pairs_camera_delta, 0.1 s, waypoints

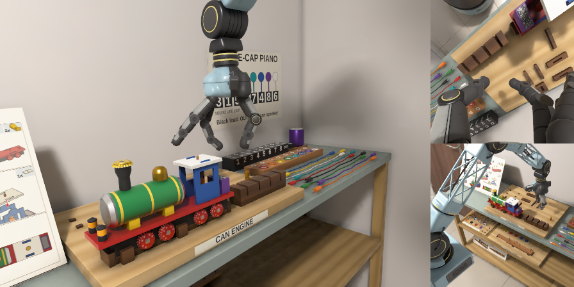R 33 -6 709, 4 98 18, -100 6 -7, 40, tips 0 -39 176, 30 125 157, 0 25 178, -30 125 157. Camera 280, -6 -98 -19

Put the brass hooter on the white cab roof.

position x=+30 y=+16 z=+47 rotation rx=+1.1 ry=+17.6 rz=+3.2 grip=-14 thumb thumb_x=+0 thumb_y=+12 thumb_z=+0 index index_x=+0 index_y=-1 index_z=+0 middle middle_x=+0 middle_y=-3 middle_z=+0 ring ring_x=+0 ring_y=+0 ring_z=+0
